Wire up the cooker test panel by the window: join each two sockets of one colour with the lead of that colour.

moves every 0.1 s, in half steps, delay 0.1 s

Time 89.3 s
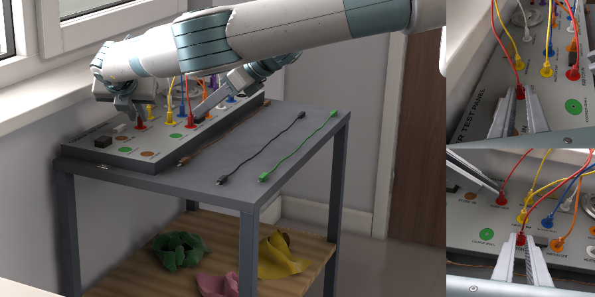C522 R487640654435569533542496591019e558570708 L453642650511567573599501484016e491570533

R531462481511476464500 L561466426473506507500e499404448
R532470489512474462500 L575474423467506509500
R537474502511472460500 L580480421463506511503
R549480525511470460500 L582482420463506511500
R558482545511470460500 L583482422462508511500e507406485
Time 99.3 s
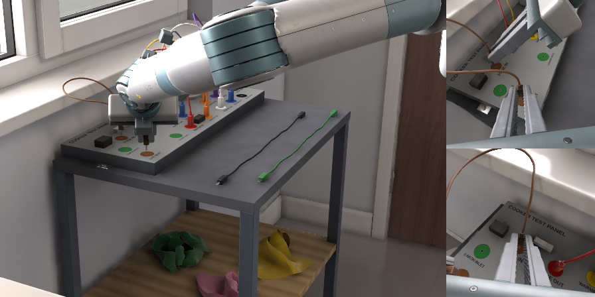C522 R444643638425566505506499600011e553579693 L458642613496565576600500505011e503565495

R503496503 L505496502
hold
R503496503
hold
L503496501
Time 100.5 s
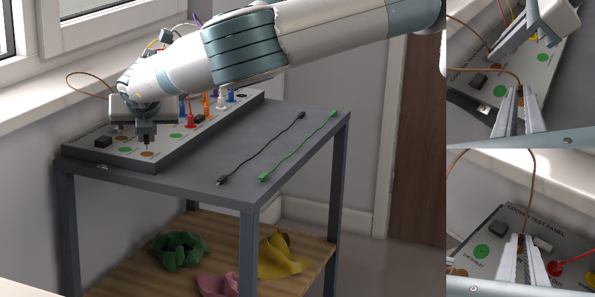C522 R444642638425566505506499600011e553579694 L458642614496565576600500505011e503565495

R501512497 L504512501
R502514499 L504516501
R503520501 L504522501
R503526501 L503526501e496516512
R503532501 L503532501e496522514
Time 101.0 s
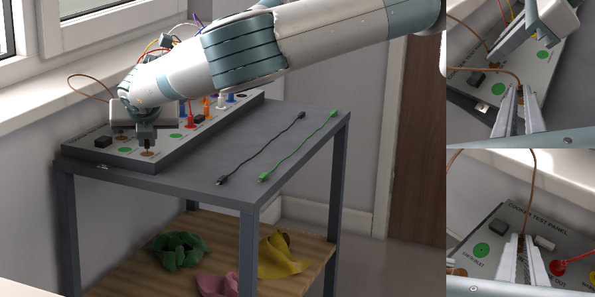C522 R443645638425566505506499600011e554581693 L459645614496565576600500505011e503567496

R503538501 L503538501e495522517
R503534501 L503534501
R503524501 L503526501
R503510501 L503510501
R503496501 L503496501
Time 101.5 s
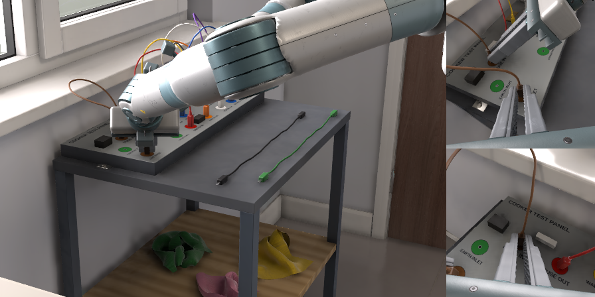C522 R443648638423564505506499600011e554584692 L459648613495564577600501506011e503569497

R503492501 L503492501
R503492501499500496500e496486501
hold
hold
hold
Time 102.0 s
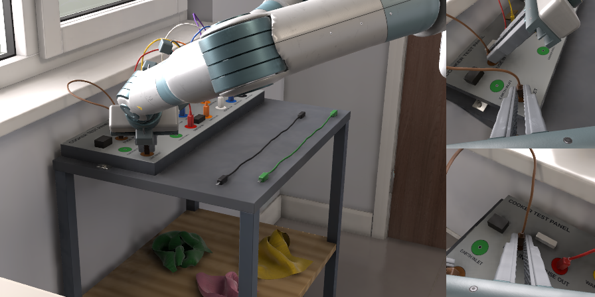C522 R443648638425566504506500600011e554582692 L458647614496565576600500505011e503568497

hold
hold
hold
hold
hold
R504494501501500502510 L504492501500500500510
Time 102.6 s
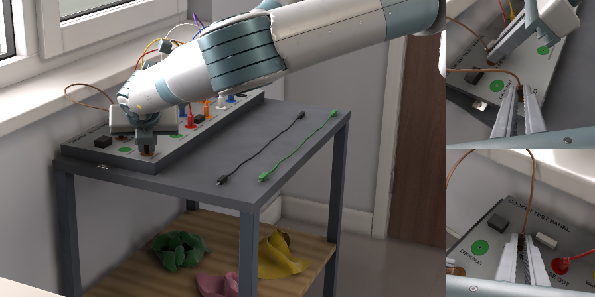C522 R443648638425566504506500600011e554582692 L458647614496566575600500505011e503567497

R504494501501500502505 L504492501500500500505
L506498498500500500500
hold
R508494499 L501498497
R521478499 L503486490
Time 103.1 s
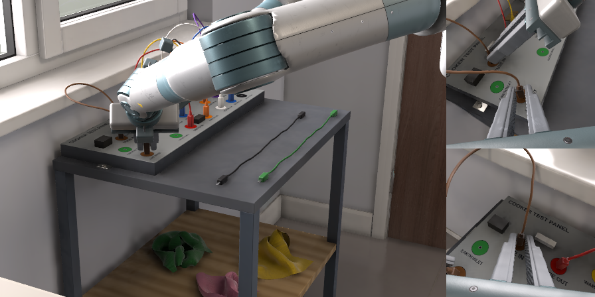C522 R443647638425566505506499600016e554582693 L459647614496565576600500505016e503567496

R544460497503498497500 L507470478498500501500
R570450495507494489500e505456539 L513454466494502502500
R592450489512488479500e501438538 L523448462486504503500
R605460486515482471500e499430534 L534452465476508504500
R613470484519478464503e495428521 L544458474468510507503
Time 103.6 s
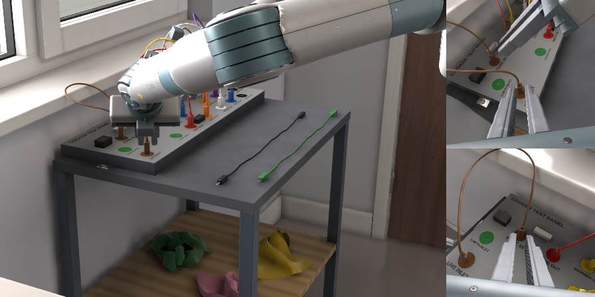C522 R455639637429570504501495600016e555573700 L460640608496568573600501504016e505560491

R616478485522476460500e494430513 L549466476462510507500e488422515
R616480487522476460500e491430503 L553474481460510508500
R618482493522476460500 L554480485458510508500
R617482508522476460500 L555488489458510508500
R615484532520478461500 L556494495459510510500
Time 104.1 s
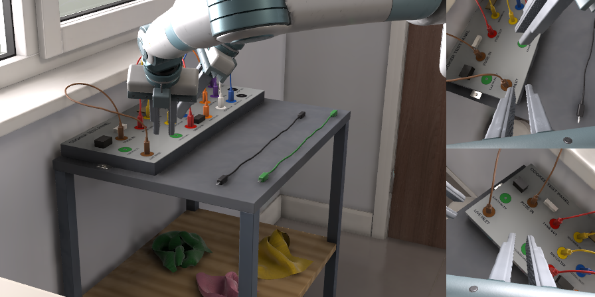C522 R478635634448585506482483597019e554559703 L471634604497585553600507496019e502546495

R613486558519480464500 L556500497459510510500
R613486575520480466500 L557502499458510508500
R611488582518480466500e532456555 L559502498460510508500e470456578
R612488584518480466500 L559502498460512508500
R613490586518480466500 L560502496460512508500
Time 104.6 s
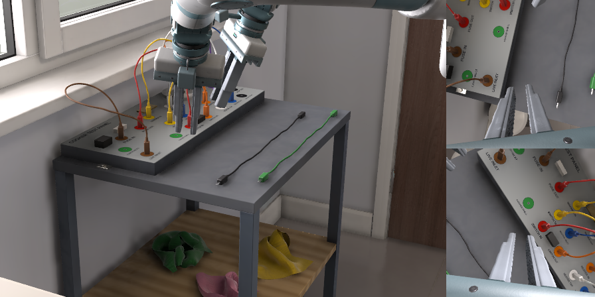C522 R500632646469594512463476590019e560550713 L482635603494596527599510486019e497536508

R613492586518480466500 L560504496458512508500
R611498588520480466500 L560504496459510510500
R611504588520480466500 L560504496461510509500
R611512588521480463500e533480539 L558506497461510509500
R612516590521480463500 L559506494460510508500e487476625
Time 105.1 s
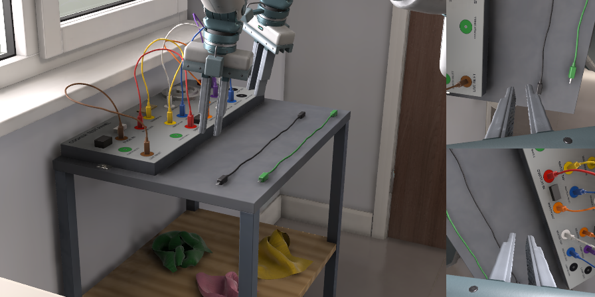C522 R522632664488597522445476580019e567545724 L494636602488599500596511476019e492530529

R610518591521480463500 L559506494458510508500
R612518590521478463500 L559504494458510508500
R612520590521478463500 L559508494458510508500
R612518590522478465500 L559508492460510508500
R608520585520478466500 L556512491460510508500
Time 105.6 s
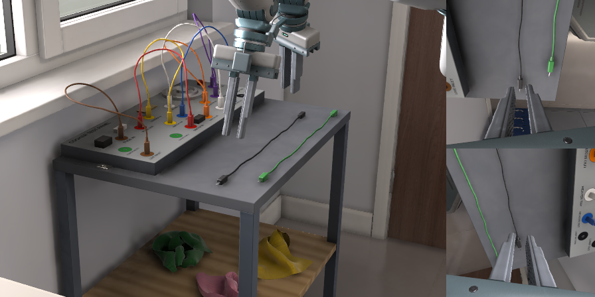C522 R545636682509593535428481567019e574543731 L505638601481594472594508466019e491527557

R605524576521478463500 L554520490461512509500e511546621
R596530564521478463500 L552528490461510509500e509568611
R586536551522478460500 L547536490463510509500e514574607
R572536536522480465500 L539534491467508507500
R555532525517482471500 L530528489472508505500
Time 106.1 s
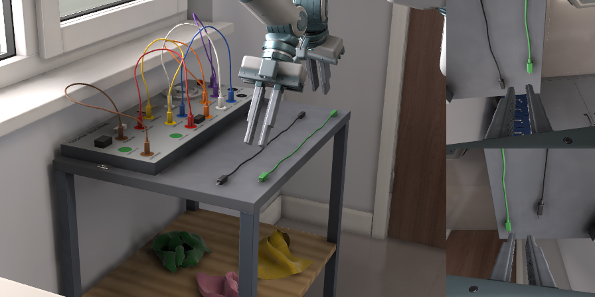C522 R565642697525582551415493552019e575548732 L516643599473582449590503457019e494538580

R539522516512488479500 L521518493482506504500
R522512509
hold
R504500499
L501500497
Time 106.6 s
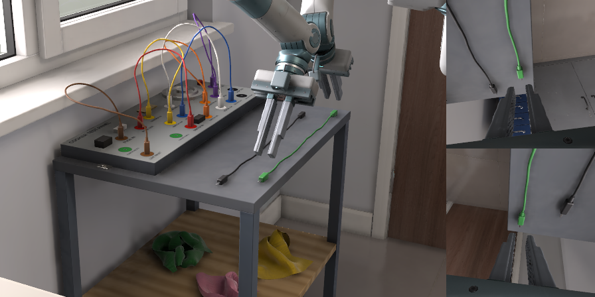C522 R571646700530576558411500546019e573552730 L519646598470576442589501454019e496542587

hold
hold
hold
R501498497
R501500496 L501500496
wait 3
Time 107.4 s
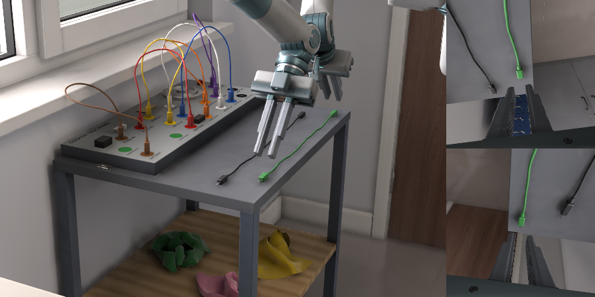C522 R571646699530576558411500546019e573552730 L519646598470576442589501454019e496542587

hold
R503512497 L502514499
R503530497 L501530497
R504546494 L503548497
R502554495 L503554497
R503544497 L503546497
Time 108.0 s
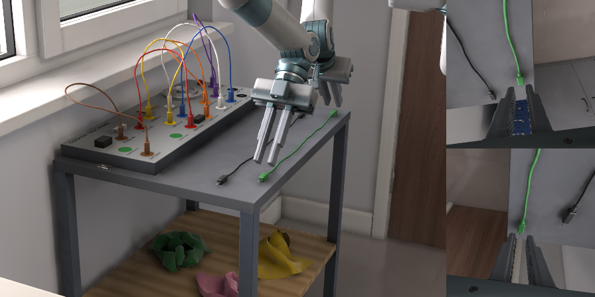C522 R572653699531575558411500546019e572557728 L519653598470576442589501454019e496548588

R501528497 L502530499500500500500
R503514497 L502514499
hold
hold
R502498499500498500481 L501500497500500500481
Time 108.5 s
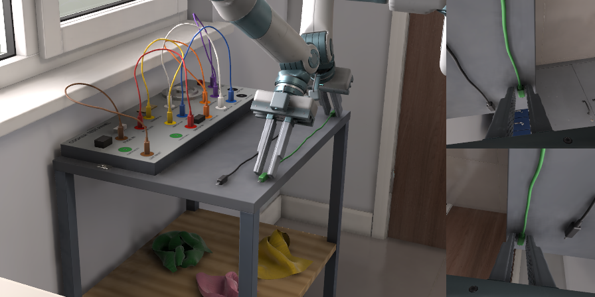C522 R572657699530576558411500546019e571560728 L519657598470576442589500454019e496551588

hold
hold
L502498499
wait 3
R501480497496504508500 L502484499506498498500
R498462494492508513500 L501468497514496497500
